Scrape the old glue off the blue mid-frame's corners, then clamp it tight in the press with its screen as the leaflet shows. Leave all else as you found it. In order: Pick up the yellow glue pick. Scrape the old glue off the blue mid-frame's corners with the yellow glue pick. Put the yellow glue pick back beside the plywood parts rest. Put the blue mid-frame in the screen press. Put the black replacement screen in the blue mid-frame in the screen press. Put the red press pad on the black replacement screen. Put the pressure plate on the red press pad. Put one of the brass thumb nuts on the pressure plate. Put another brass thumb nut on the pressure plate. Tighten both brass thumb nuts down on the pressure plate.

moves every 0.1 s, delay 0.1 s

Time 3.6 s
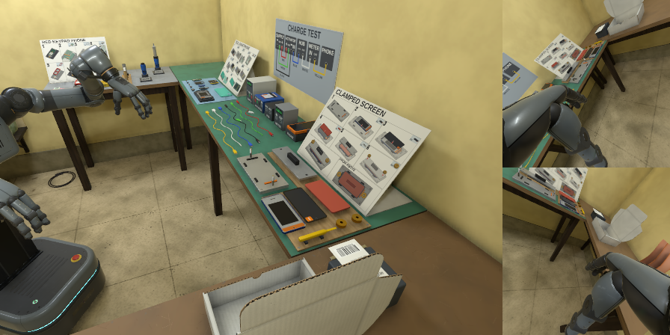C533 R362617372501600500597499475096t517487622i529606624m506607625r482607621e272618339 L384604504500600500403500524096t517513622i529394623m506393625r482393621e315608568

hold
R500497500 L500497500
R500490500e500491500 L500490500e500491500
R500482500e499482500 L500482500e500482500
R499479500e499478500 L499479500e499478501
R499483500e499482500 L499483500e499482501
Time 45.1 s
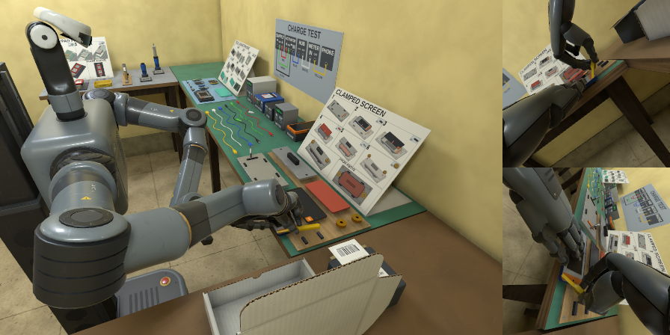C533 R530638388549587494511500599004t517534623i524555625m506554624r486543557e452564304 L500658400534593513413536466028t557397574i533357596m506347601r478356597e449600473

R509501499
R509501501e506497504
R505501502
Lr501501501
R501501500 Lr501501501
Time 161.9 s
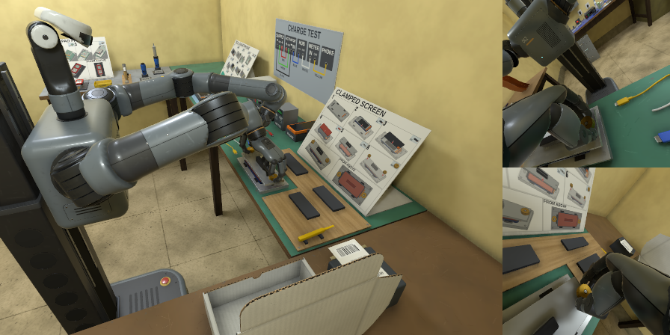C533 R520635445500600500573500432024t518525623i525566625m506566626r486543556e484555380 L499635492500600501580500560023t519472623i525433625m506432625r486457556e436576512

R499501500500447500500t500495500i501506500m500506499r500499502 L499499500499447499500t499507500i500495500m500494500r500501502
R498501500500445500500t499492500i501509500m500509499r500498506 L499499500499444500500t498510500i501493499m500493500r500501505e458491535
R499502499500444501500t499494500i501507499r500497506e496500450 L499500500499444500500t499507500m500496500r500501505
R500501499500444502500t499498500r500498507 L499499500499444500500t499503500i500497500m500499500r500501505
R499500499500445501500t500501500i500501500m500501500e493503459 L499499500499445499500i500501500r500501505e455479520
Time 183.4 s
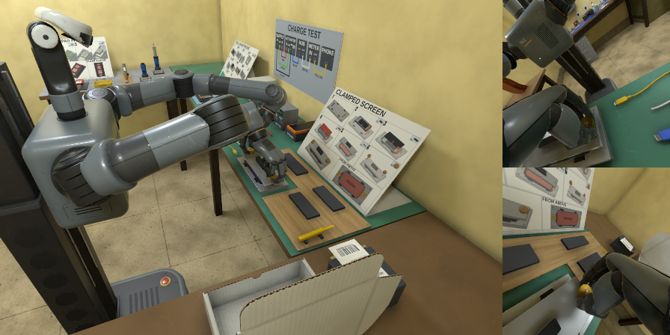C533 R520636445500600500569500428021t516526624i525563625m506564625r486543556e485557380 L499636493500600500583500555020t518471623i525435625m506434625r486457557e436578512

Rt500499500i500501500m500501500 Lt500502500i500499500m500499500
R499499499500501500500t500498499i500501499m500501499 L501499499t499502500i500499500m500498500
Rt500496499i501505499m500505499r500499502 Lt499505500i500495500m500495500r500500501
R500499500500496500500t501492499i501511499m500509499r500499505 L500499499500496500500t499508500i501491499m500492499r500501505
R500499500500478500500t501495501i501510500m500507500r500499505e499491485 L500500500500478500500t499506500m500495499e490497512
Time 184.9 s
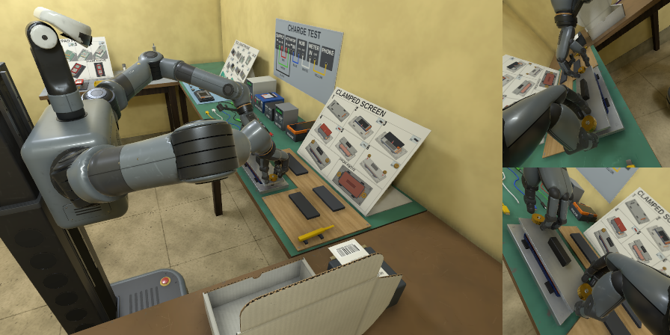C533 R519636445500600500565500576039t517519624i526574624m506574625r487540566e482554346 L499635492499600501437499577038t517481623i526426625m506426625r487460567e404566534

R500501500500480501500 L499499499499480499500e492485498
R500501500500493501500i500501500
hold
R500501500500500500500 L500501500
hold
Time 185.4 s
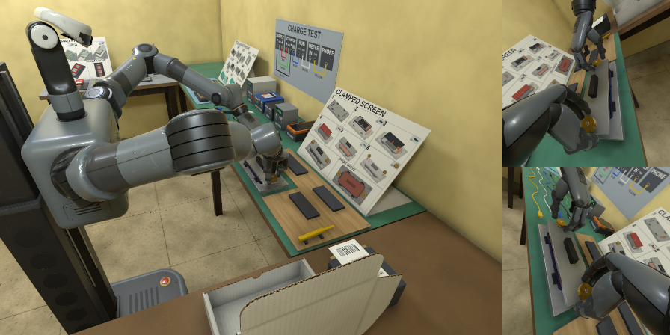C533 R519636445500600500545500590039t517519624i526574624m506574625r487540566e480550346 L499635492500600500420500560038t517481623i526426625m506426625r487460567e399560533

Ri500501501
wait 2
R501502501t500503500i500497500m500497500 Lt500498501i500504500m500503500
R502503503499500500500t500505500i499494500m500495500 Lt500496501i499506500m500505500
Ri499494500m500495500 L500501500501499500500t500495500i499506500m500505500
Rt500505500i499494500m500495500 Lt499494500i499506500m500505500
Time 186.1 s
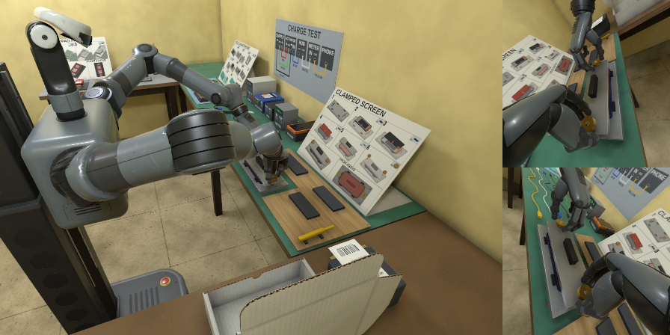C533 R519636446500600500544500590032t517522624i526570625m506571625r487540566e481551347 L499635492500600500420500560032t517478624i526430625m506429625r487460567e399560533

Rt500499500i499494500m500494500 L501500499t499494500m500505500
Ri499493500m500494500 Li500501500m500505500
Rt500499500i499493500m500494500 Lt500500499m500506500
R500503499499502500500i499492499m500494500 L500500501500502501500t501491497i499507498m500504498
R501503499499515500500i499491499m500494500 L500501501500515501500t502477493i499514496m500509496r500500497e504517504
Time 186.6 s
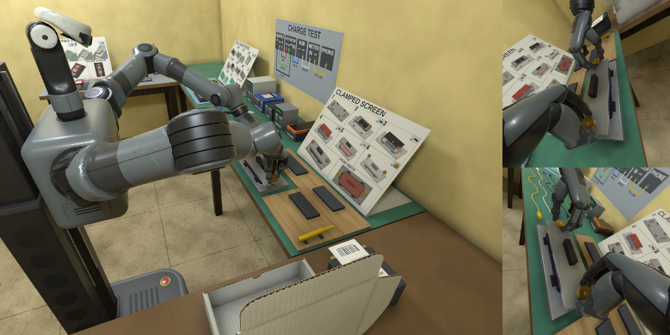C533 R519635446500600500545500589026t517521624i525563626m506563625r487540566e481551347 L499635492500600501420500559024t517474624i525432625m506435626r487460567e399559533

R501503499499530500500t500504500i500496499m500498499 L500501501500529501500t503471490i499518495m500513494e510530505
R501502499500539499500t501518496i499491497m500492496r500500499 L500500501500537500500t503468487i498519493m500514493r500500497
R502502498500545499500t503532490i499485493m500486492r500500497 L501500501500544500500t504466485i498522492m500517492r500500497
R502501498500550499500t505539484i498481491m500479489 L501500500500550501500t504464483i498523491m500518491r500500497
R502501498500552498500r500500497 L501500500500552501500t504465484r500500497e544516479
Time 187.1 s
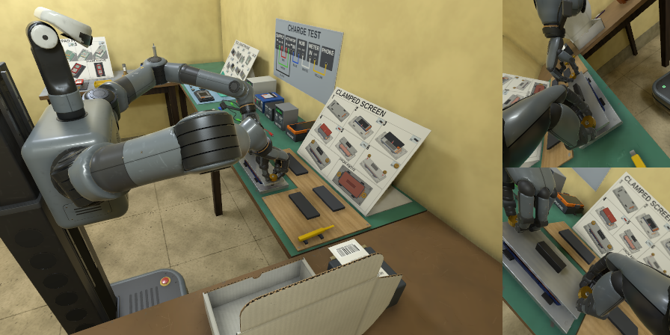C533 R519636446499600500588501547019t516525623i525558624m506562625r487540564e483553350 L499636492500600501469499595019t517470623i525433625m506435624r487460563e407571533

R501500498499553498500r500500497 L501500500500552500500r500500497
R501500498499553499500e503499548 L501500499500553500500
R500499498499553499500t507536485m500478489r500500497 L500500499501553501500t503465484r500499497e542504465
R499499498499553499500 L500500499501552501500
R498499498499546499500t509536485r500501497 L500500499501546500500e527501470
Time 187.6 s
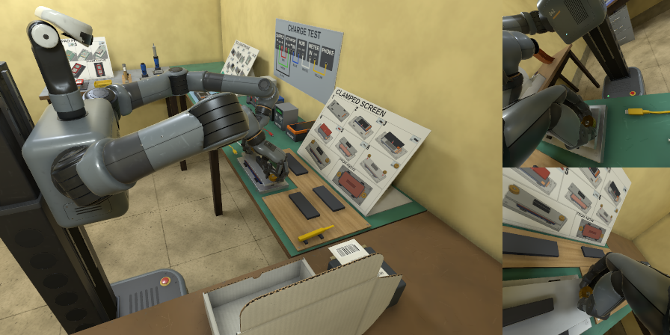C533 R520636446500600500593500463018t513526623i524557624m506563625r487540561e485553372 L499636492500600500552500585019t518470623i525434625m506436624r487460559e429577520

R497499499499527499500 L500500499501527500500m500517492r500499499
Rt514536485i499485493m500475487r500501498 Lt497465484i498524491
R495499498500503500500 L498499501501502500500
Rt516536485r500501499
Lt494466484r500499500
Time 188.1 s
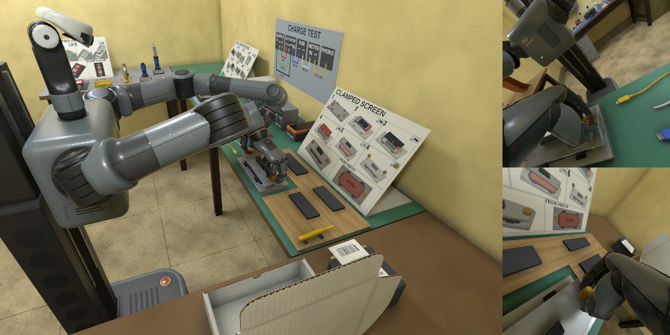C533 R521636446500600500570500429018t509526622i524555623m506565626r487541557e484556382 L500636492499600499582501557018t524469623i525433625m506437624r487458557e436578512

Rt512525493i499490496m500483492 Lt497477491i499516495m500510495
Rt502506499i500498499m500496499 Lt499494498i500504499m500503499r500501500
Rt499499500i500501500m500501500r500499500 L498500501501502500500t500501500i500499500m500499500r500501500
R496499499t499499500i500501500 L498500501501501500500t500501500i500499500m500499500
Rt500498500i500501500m500501500 Lt499502500i500498500m500498500
Rt500497499i500501499m500501499 Lt499502500i500498500m500499500
Rt502494500i501509500m500504499r500500503 L499499500500501500500t498507500i501494500m500494500r500500502
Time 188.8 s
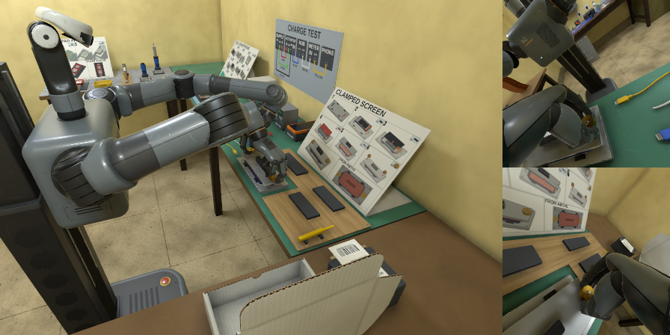C533 R521636446500600500570500428024t508524623i525559624m506569626r487541557e484556382 L499636492499600500583501556024t524472623i526430625m506433624r487458557e436578512

Rt505493501i502516500m500507498r500499505 Lt496508501m500491500r500501505
R498499498500494500500t506497501i502517500r500499505 L499499499500493499500t495507501i500497500r500501507
R500499499500474500500t505499501i501511500m500503499r500499506e500491480 L500500499500473499500t496503500m500497500r500501506
R500500500500455501500t504501500i500501500m500499500r500500505 L500500501500454500500t497501500r500500505
R499500500500447501500 L499499501500446500500m500501500r500500503e466492534
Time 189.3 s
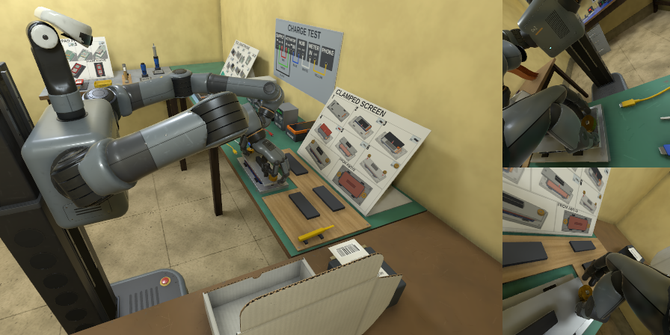C533 R520636446500600499585500448042t515518623i526578624m506576624r487540564e484555378 L500636492500600500566500575038t519480624i526426625m506425624r487460564e434578515

R499500500500445501500 L498499500500445500500i500500499
R499501500501445501500r500500501e497499451 L498499500499445500500e455486531
R499500499501451501500 L499499500499451499500
R499500499501472500500t500501500m500499500 L499499500499472499500
R500500500501491500500t500500501m500501500 L499500499499491499500
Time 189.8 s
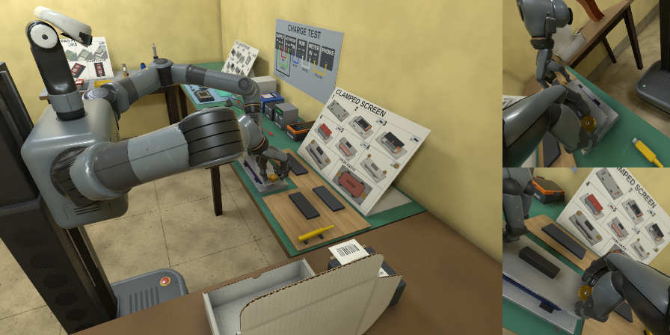C533 R519636446500600499593500537039t517519623i526575624m506574625r487540567e484553355 L499635492499600501479499598038t517480624i526426624m506426624r487460566e414572530

Rm500501500
R501500500500500500500
hold
Rt500501499m500499500
R501501500
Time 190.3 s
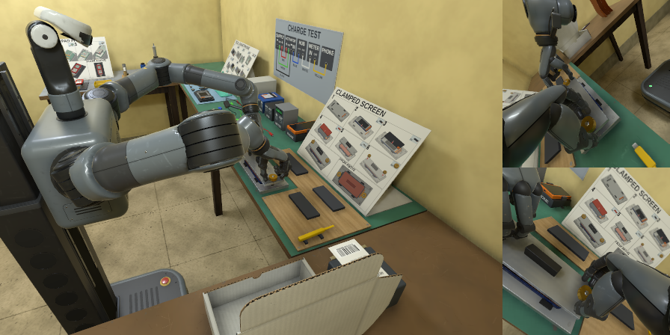C533 R519636446500600499592500540039t517519624i526575624m506575625r487540567e484553353 L499635492500600500476500597038t517480624i526426624m506426624r487460566e411571532

hold
R500500500t500504500i500497500m500496500 Lt499496500i500503500m500504500
R499500498501500500500i500496500m500495500 L501500501t499495500i500504500m500505500
R498500497m500495500 Lt500495500m500505500
Rt500504500i500497500m500495500 Lt500495500i500504500m500505500
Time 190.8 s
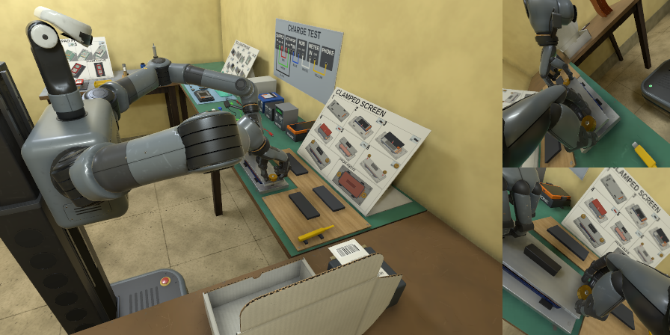C533 R519636445500600500592500540032t517523623i526572624m506570625r487540567e484554352 L499636492500600500476500597031t517477624i526429624m506430624r487460566e411571532

Ri500497500m500495500 Lt500495500i500503500m500505500
Rt500503500i500497500m500495500 Lt500496500i500504500m500505500
Rt500504500i500497500m500499500 Lt500501500i500501500m500505500
Rt500504500i500497500 Lt501491497i500503499m500504498
R500500500500507500500t500499500i500497500m500501499 L500500500500507500500t502475491i499510497m500510495r500500497
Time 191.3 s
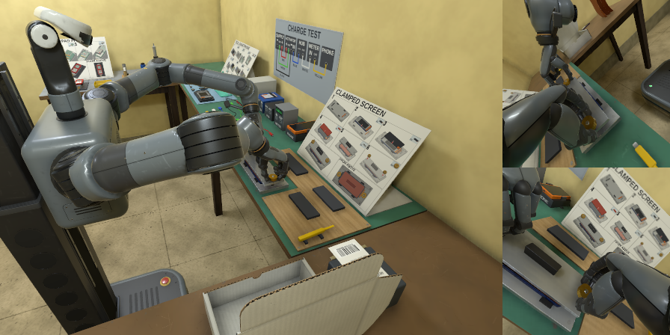C533 R519636445500600500592500540025t517526624i525567624m506566625r487540567e483554351 L499635492500600500477500597024t517474624i525432624m506435625r487460566e411571532

R501500500500527500500i500497501e502495522 L500501501500527501500t504466486i499515495m500514493
R501500501500545500500t501510498i500497499m500494498 L501500500500545501500t503472490i499513497m500512495r500500497
R501500500500554499500t502526492i499490497m500487496r500500497 L500500499500554500500t502470488i499515496m500514494r500500497e544511470
R500499500499555499500t505538484i499485494m500482493 L499500499500556500500t501468486i499518495m500515493r500500497
R500499500499555499500t508540482i499484494r500500497e500507549 L499500499501556500500t500465484i498520494m500516493r500500497e538505463
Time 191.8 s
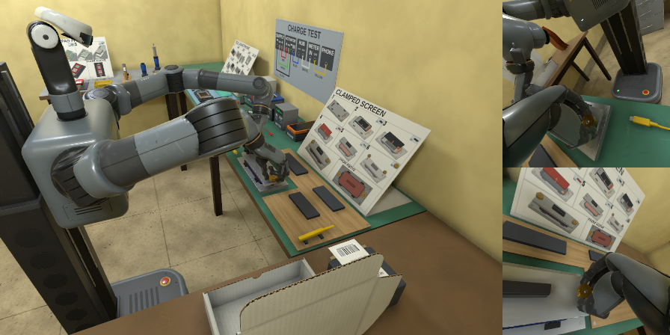C533 R519636445499600501597501475021t513527623i525564624m506564624r487540565e485553365 L500636492501600500541500591019t520469623i525432624m506436624r487459562e425576524

R500498500499548499500t510539483i499484494m500483492r500500497 L499500499501549501500i499519494r500500497
R500498500499528499500r500500497 L499500499501528501500
Rt514538483m500481491r500500497 L498500500501510501500r500499498
R499498499500502500500t516539483r500500497
Lt496465483r500499498
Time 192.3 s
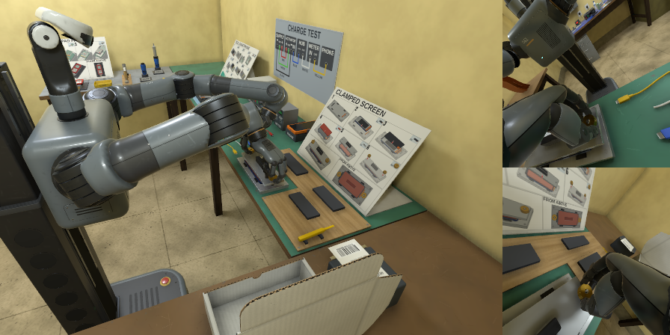C533 R520636445500600500570500428019t508528622i525563623m506564624r487540560e484556381 L500636492499600499583501556018t523469623i525432624m506438624r487459558e437578512

Rt512527492i499490497m500487495 Lt498477491i499513496m500509496r500500499
R499499499500502500500t503507499i500498499m500497499r500500501 Lt499494498i500503499m500502499r500500501
Rt500499500i500501500m500501500 Lt500501500i500499500m500499500
R499499500500501500500i500502500m500501500 L498500502t499501500i500499500m500498500
R499498500t500499499i500502500m500502500r500500501 Lt499501500i500498500m500498500
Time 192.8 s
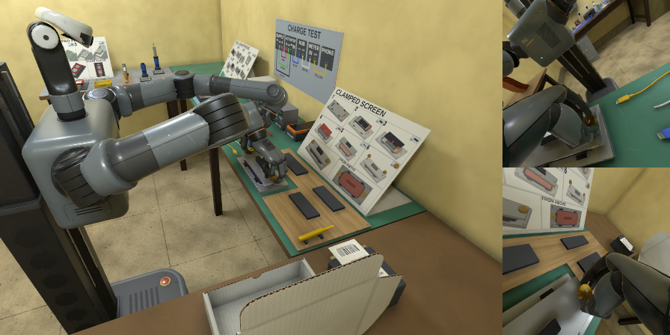C533 R520636445500600500569500427023t508526623i525564624m506566625r487540560e484556381 L500636491499600500583501556021t524471623i526431624m506437624r487458558e437578511

R500495500t500499500i500502500m500502500 L500498501t499502500i500498500m500497500
R501489501t503493500i501507500m500507500r500500502 L501495501t497508500i501494500m500492500r500501502
R501479501t507487501i501514501m500512500r500500504 L501487500t495514500i501489500m500485500r500501505
R499471498500499500500t507485501i502518501m500516500r500500504e495484493 L500479500t495517500i501484500m500480500r500501506
R495468491500497500500t505485501i502519501m500517500r500500504e494480485 L497471499500499499500t497518500i502483500m500482500r500500505
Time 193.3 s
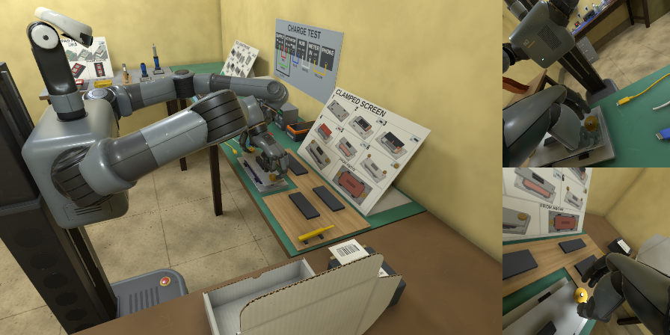C533 R520630445500600500569500427043t512517623i526576624m506576625r487540563e484554380 L500632492499600500583501555043t520482623i526421625m506424624r487460562e437577511

R491469481500495500500t503489500i501512500 L491468499500497500500t498512500i501489500r500500503
R485475467500491500500i500505500 L481470498500493500500i500496500r500500502e481482519
R481481456500488500500r500500501 L470474497500489500500i500501500
R478484452499487500500 L460478496500486500500
R477485453499487501500 L456481496499485500500
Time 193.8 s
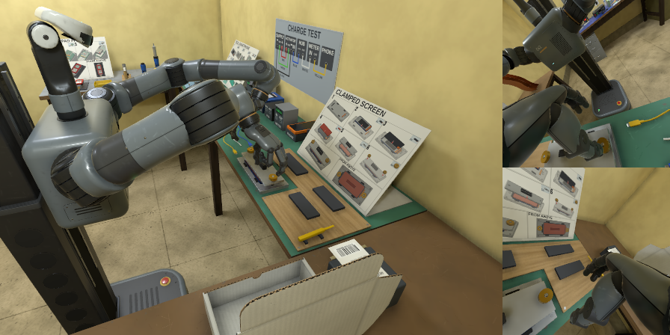C533 R513616430500600501579500439070t517503624i528590625m506590625r487540566e480544362 L491617491500600500576500565071t517497623i528409625m506410624r487460566e429569519

R480487458499488501500 L460486497499486501500
R484490465499490500500 L468489497499488501500e466489517
R489493474499493500500 L478492497499491501500
R493496483500496501500 L485494498499494501500
R497498492500498501500
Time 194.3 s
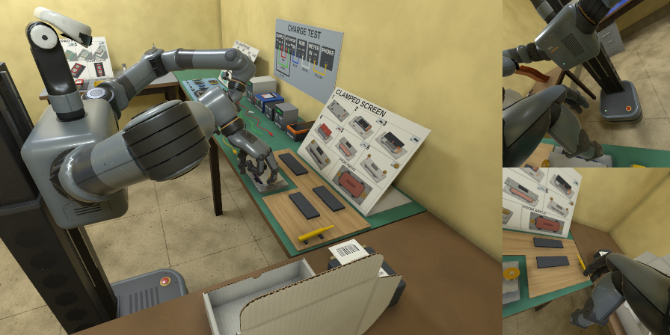C533 R504610411501600501589500454070t517503623i528590625m506590625r487540567e472544335 L473610489500600500560500580071t517497623i528410625m506410624r487460566e409563531

L498500501
hold
hold
hold
hold
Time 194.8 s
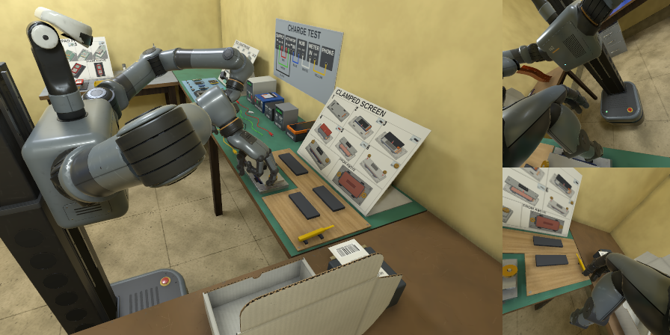C533 R504610410500600501590500455070t517503623i528590625m506590625r487540567e470544332 L472610489500600499559501581071t517497623i528410625m506410624r487460566e407563532

hold
hold
hold
hold
hold
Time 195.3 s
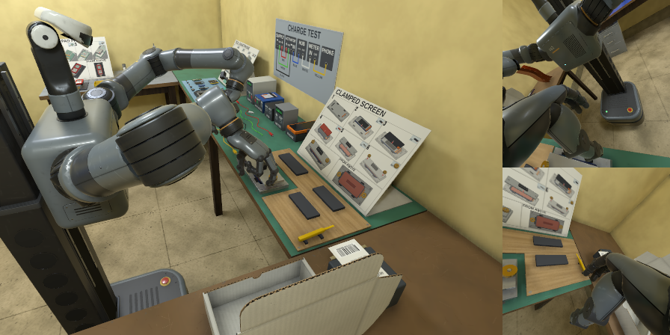C533 R504610410500600500589500455070t517503623i528590625m506590625r487540567e470544332 L472610489500600499559501581071t517497623i528410625m506410624r487460566e407563532

done
